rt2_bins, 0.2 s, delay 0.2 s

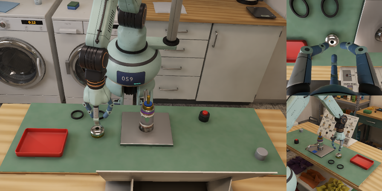R 462 -118 98, -1 0 -100, 50 87 0, 36, tips 0 -25 147, 23 13 147, -23 13 147. Base. Camera 1175 -7 764, -79 5 -62, 3 100 5

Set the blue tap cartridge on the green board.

0 124 154 150 128 128 128 227 128 128 128 128 128 128 129 127 128 128 128 128
